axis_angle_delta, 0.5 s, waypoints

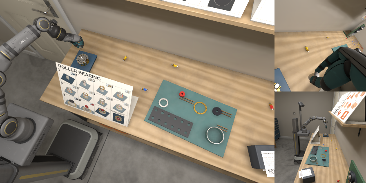R 592 -166 1087, 0 0 -100, 36 -93 0, 3, tips 13 27 104, 13 49 105, 6 37 54. Base. Camera 175 -717 1871, 32 18 -93, 36 -93 -5

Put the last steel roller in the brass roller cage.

position: 0.1 -0.1 0.0; rotation: 0.95 0.31 0.08 0.1; gripper: 0.0; thumb: 0.1 0.7 -0.2; index: 0.1 -0.7 -0.2; middle: 0.0 0.0 0.0
base: 0.0 1.7 -0.1
